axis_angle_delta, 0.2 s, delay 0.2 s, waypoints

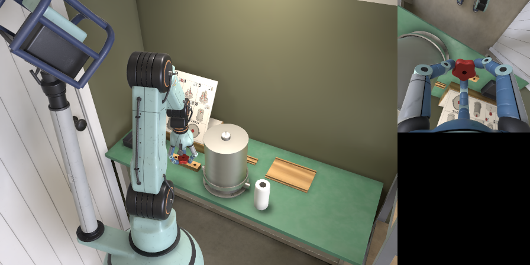R 317 42 191, 0 0 -100, 19 98 0, 40, tips 0 -27 147, 26 15 147, -23 14 146. Base. Camera -605 -400 1203, 70 28 -65, 33 -94 -5

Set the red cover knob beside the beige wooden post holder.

position: 4.1 3.1 -10.5; rotation: 0.02 0.00 -1.00 25.3; gripper: 2.5; thumb: 0.0 2.3 -1.0; index: -2.9 -1.8 -1.6; middle: 2.5 -1.5 -1.4
base: 0.0 0.0 0.0
